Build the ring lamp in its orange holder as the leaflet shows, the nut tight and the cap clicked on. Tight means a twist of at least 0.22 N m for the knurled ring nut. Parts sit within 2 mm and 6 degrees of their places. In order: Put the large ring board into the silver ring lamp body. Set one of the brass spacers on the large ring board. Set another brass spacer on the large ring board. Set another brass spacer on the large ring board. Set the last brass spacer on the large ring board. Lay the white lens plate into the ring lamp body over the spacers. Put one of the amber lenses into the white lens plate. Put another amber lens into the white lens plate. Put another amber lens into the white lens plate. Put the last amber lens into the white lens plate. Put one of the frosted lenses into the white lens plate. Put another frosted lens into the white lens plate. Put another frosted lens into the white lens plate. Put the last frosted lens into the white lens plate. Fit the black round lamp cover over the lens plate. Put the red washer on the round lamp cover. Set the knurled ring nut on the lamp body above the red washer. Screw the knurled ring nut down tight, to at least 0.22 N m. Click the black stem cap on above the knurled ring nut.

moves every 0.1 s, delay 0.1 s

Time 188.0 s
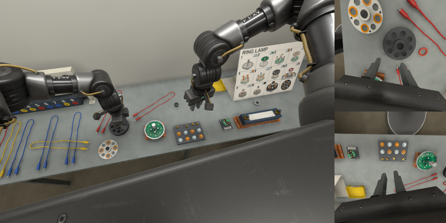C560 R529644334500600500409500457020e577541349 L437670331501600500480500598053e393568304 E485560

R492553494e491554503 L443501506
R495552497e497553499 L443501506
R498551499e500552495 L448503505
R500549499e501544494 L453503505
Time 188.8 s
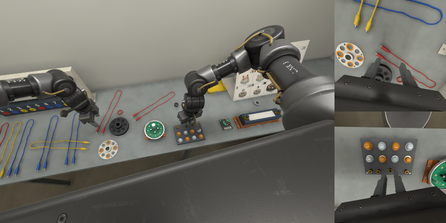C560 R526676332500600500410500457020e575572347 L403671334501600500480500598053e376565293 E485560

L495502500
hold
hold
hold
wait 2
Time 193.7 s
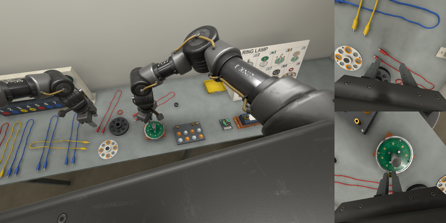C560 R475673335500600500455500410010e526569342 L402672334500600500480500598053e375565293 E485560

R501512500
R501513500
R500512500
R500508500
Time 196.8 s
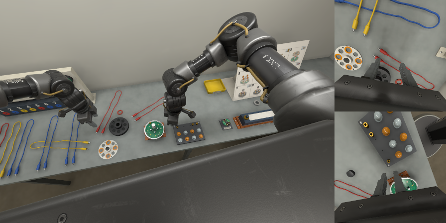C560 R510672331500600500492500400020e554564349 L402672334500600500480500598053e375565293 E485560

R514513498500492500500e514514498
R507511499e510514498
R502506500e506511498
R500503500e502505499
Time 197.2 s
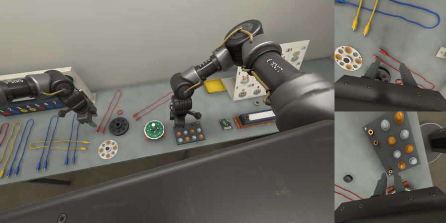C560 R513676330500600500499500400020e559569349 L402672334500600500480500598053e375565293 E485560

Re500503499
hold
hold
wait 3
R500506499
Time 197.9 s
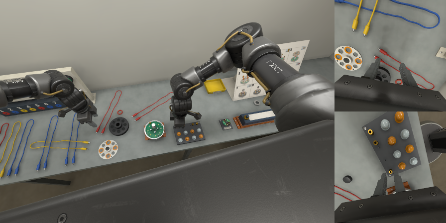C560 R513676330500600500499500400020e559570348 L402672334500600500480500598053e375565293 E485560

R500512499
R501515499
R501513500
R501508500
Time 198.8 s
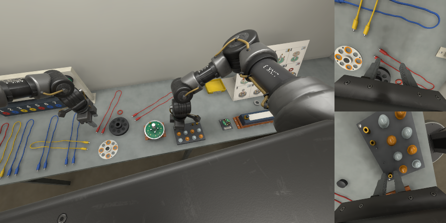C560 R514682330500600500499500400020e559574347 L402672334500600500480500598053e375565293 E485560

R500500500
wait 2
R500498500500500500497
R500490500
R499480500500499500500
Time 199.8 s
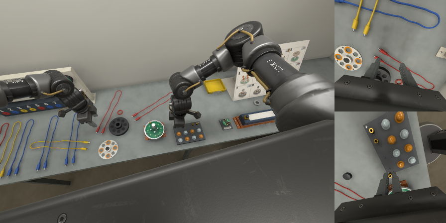C560 R511672329499600500506500400010e556566349 L402672334500600500480500598053e375565293 E485560

R460480490500484499500
R452482488500484500500
R446484487500484500500
R446488486500484500500e447492487
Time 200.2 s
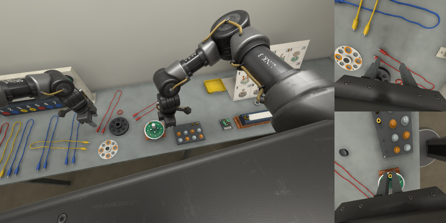C560 R495664325500600500527500404010e538561347 L402672334500600500480500598053e375565293 E485560

R451496487500485500500e451496485
R459505489500485500500e460502485
R469514492500485500500e469509486
R477519495500487501500
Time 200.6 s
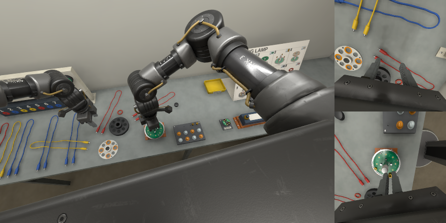C560 R477663320500600500546500411010e522561341 L402672334500600500480500598053e376565293 E485560

R488519497500491501500
R495515498
hold
hold
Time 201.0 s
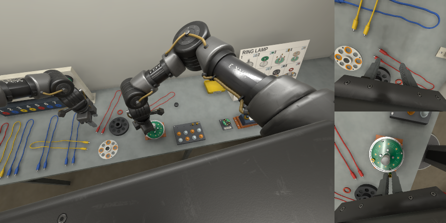C560 R472670319500600500555500417010e518565339 L402671334500600500480500598053e375565293 E485560

R500500500
hold
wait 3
R501505501
R501510501
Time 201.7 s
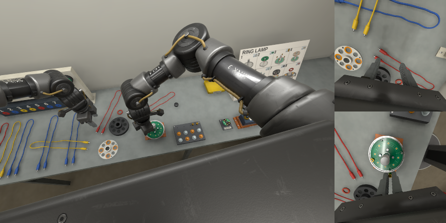C560 R472671319500600500555500417010e518566339 L402671334500600500480500598053e375565293 E485560

R501513501
R500512500
R500512500
R500513500
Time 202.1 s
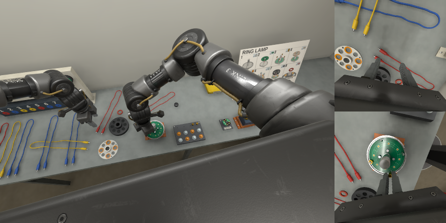C560 R472676319500600500555500417010e518570338 L402671334500600500480500598053e375565293 E485560

R500511500e502514497
R500508500e504514498
R500504500e503509499
Re502504500
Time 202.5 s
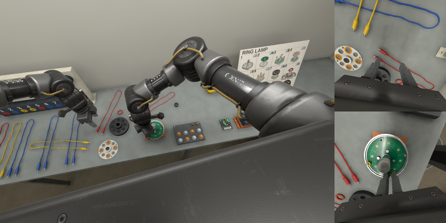C560 R472679319500600500555500417010e519574337 L402672334500600500480500598053e375565293 E485560

hold
hold
R501502500500500500507
hold
hold
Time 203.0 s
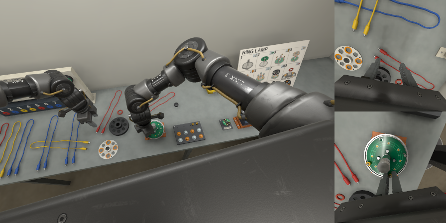C560 R472679320500600500555500417015e519574338 L402672334500600500480500598053e375565293 E485560

R500501500
hold
R500497500
R500495500
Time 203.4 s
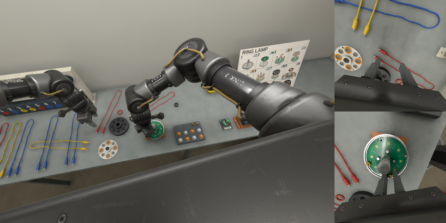C560 R472679319500600500555500417017e519574337 L402672334500600500480500598053e375565293 E485560

R500492500
R500490500
R501486500
R502483500
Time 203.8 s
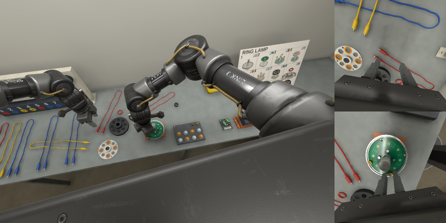C560 R472675319500600500555500417017e520572338 L402672334500600500480500598053e375565293 E485560

R507476501500499500500
R513471503500497500503
R523474506500497499500
R531482507500497500500
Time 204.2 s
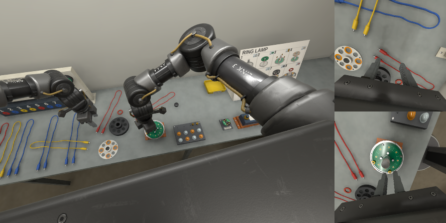C560 R477665321500600500557500418020e525565342 L402672334500600500480500598053e376565293 E485560

R542493509500497500500e535489514
R549500512500496500500
R555506513500496499500
R557509513499496500500
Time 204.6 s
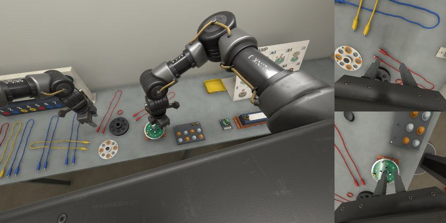C560 R497665326500600500562500421020e540562348 L402672334500600500480500598053e375565293 E485560

R558511513499497500500
R558511514500497500500e557500505
R556512514500497500500e553500501
R553511513500496500500e555505497
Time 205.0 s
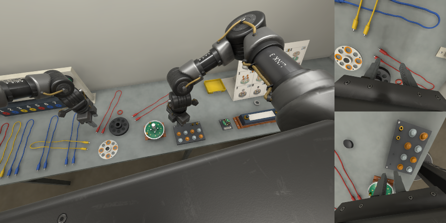C560 R516669330500600500565500424020e562563350 L402672334500600500480500598053e375565293 E485560

R546512511500496500500e553513493
R539512509500496500500e544512492
R529512507500497500500e529509493
R520511505500498499500
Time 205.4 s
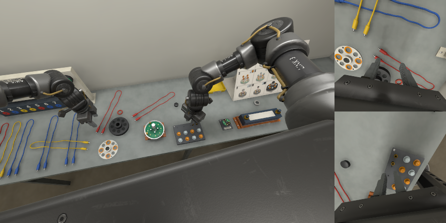C560 R532673334499600500568500427020e579566347 L402671334500600500480500598053e375565293 E485560

R510509502
R504507501500499500500
hold
hold
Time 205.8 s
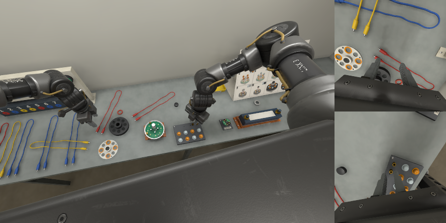C560 R535676335500600499570500428020e582568346 L402671334500600500480500598053e375565293 E485560

hold
hold
hold
hold
hold
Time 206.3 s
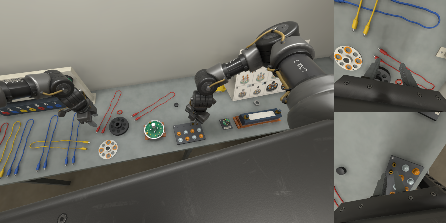C560 R535676335500600500570500428020e582568346 L402671334500600500480500598053e375565293 E485560

hold
R500507498
R500513497
R500516497
R500513499
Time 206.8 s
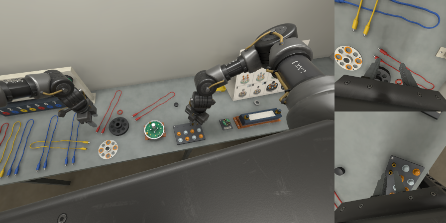C560 R535680334500600499570500428020e582571346 L402671334500600500480500598053e375565293 E485560

R500508500
hold
hold
R500500499501500500489
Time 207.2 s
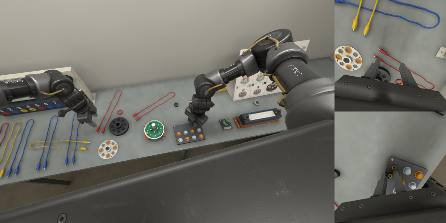C560 R535682334500600500570500428020e581573346 L402671334500600500480500598053e375565293 E485560

hold
R500500500500500500500
hold
R500498500
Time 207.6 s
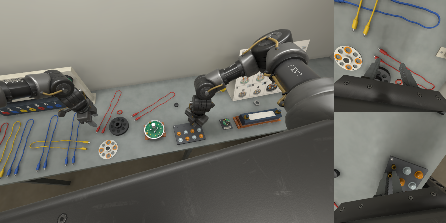C560 R535682334500600500570500428010e581573346 L402671334500600500480500598053e375565293 E485560

R500491499
R499483499500499500497
R496478499500496500500
R493478497500492500500
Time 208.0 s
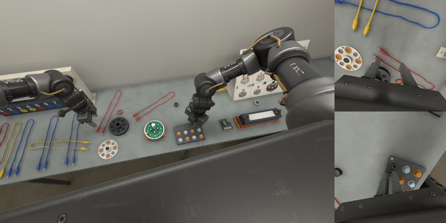C560 R535678334500600500570500429010e582569346 L402671334500600500480500598053e375565293 E485560

R485482494500487500500
R478488492500484499500
R469492488500482499500e462495507
R462493486500481500500e455495506
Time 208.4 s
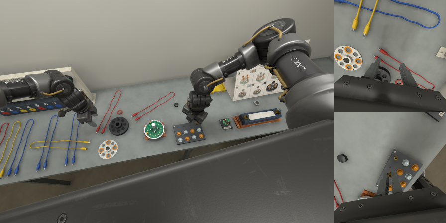C560 R528672332500600500581500442010e573566348 L402671334500600500480500598053e375565293 E485560

R455493483500481500500
R451495482500481500500
R449497481500482500500
R450498481500481500500
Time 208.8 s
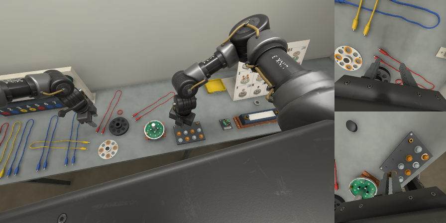C560 R511669325500600500594500465010e553565349 L402671334500600500480500598053e375565293 E485560

R454500482500481500500
R460501485500481500500e455499491
R467502488500482501500
R475502491500482501500
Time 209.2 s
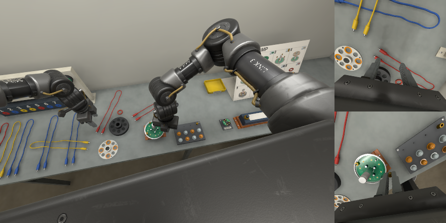C560 R494670319500600500599500489010e535566346 L402672334500600500480500598053e376565293 E485560

R484502493500486500500
R491502497500491500500
hold
R499501500
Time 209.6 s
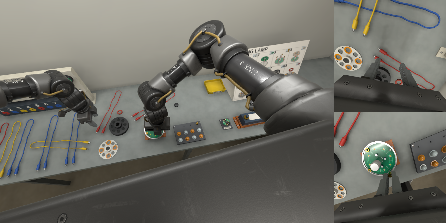C560 R488671316500600500600500506010e530566344 L402672334500600500480500598053e375565293 E485560

hold
hold
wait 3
R500505499
R500509499500499500500
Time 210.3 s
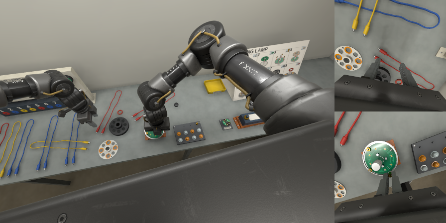C560 R488671316500600500600500506010e530567344 L402672334500600500480500598053e375565293 E485560

R500512499
R500511499
R500511500
R500511500
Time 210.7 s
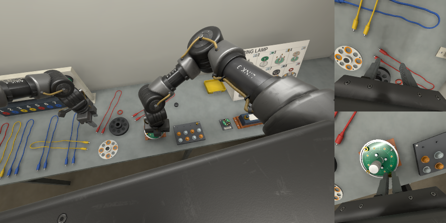C560 R488676316500600500600500507010e530570343 L402672334500600500480500598053e375565293 E485560

R500511500
R500509500
R500505500
hold
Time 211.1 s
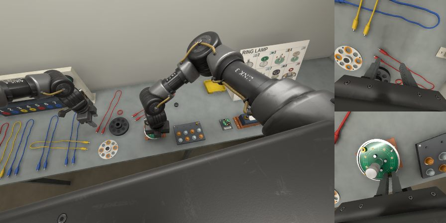C560 R488679316500600500600500507010e530573342 L402672334500600500480500598053e375565293 E485560

hold
R501500500500500500507
hold
hold
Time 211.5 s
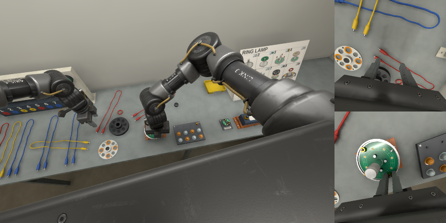C560 R488679316500600500600500507017e530573342 L402672334500600500480500598053e375565293 E485560

hold
R500499499
R500498499
R500495500
R500492500
R500490500
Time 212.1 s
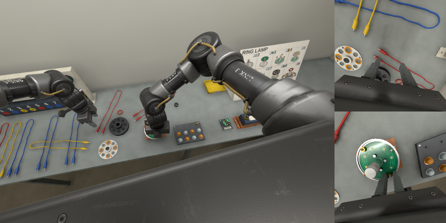C560 R488678316500600500600500507017e530572343 L402672334500600500480500598053e375565293 E485560

R500491500
R502493501500500500503
R507494502500499500500
R513495505500497500500
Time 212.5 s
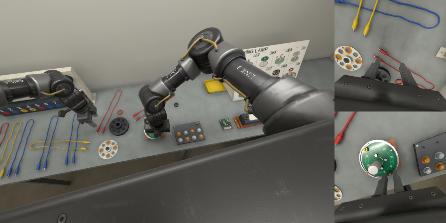C560 R488675316500600500600500507017e531570344 L402672334500600500480500598053e375565293 E485560

R523496508500496500500
R532497511500495500500e528490510
R541497515500495500500
R547497518500495500500
